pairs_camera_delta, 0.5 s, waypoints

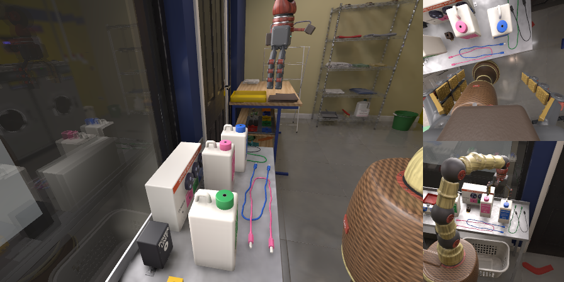R 231 -196 694, 5 90 44, 41 -42 81, 132. Camera 539, -5 -90 -44

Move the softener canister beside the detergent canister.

position x=-33 y=+26 z=+4 rotation rx=-0.1 ry=-1.6 rz=-0.8
